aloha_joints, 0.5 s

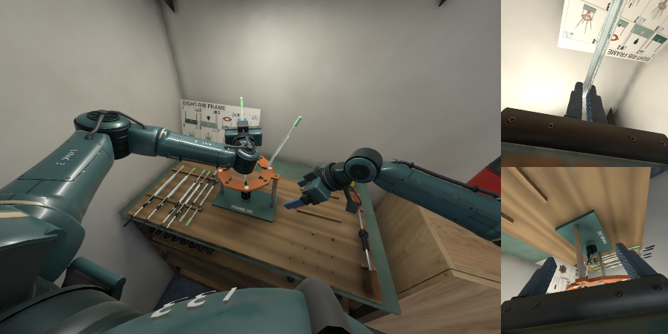R joints 75 32 -82 101 83 -57 -10, 479 7 934, 15 56 -82, -97 25 0, 95. L joints 89 39 -108 105 -8 -91 108, 623 235 1072, 92 39 3, -39 92 -1, 8. Torso joints 393. Base. Head 19 40. Camera 109 28 1330, 72 25 -64, 33 -95 0
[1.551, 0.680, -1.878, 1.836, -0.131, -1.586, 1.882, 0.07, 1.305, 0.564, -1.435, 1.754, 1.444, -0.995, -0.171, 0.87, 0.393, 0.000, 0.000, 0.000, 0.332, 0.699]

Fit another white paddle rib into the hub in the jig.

[1.558, 0.675, -1.872, 1.786, -0.067, -1.523, 1.878, 0.24, 1.310, 0.564, -1.432, 1.756, 1.449, -1.000, -0.169, 0.87, 0.390, 0.000, 0.000, 0.000, 0.331, 0.699]
